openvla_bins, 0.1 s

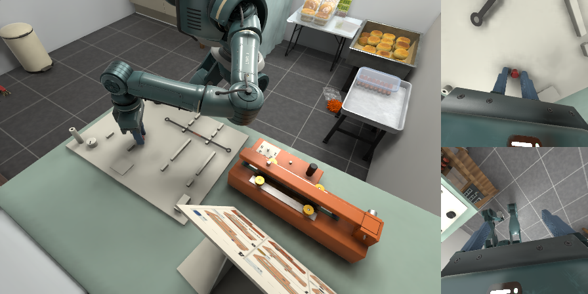R -431 -561 800, -2 62 79, -55 -66 50, 110. L -243 -33 702, -2 62 79, 10 78 -61, 27. Base. Camera 561, 2 -62 -79

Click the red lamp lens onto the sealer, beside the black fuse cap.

128 128 128 128 128 128 255 128 128 128 128 127 128 62 128 128 128
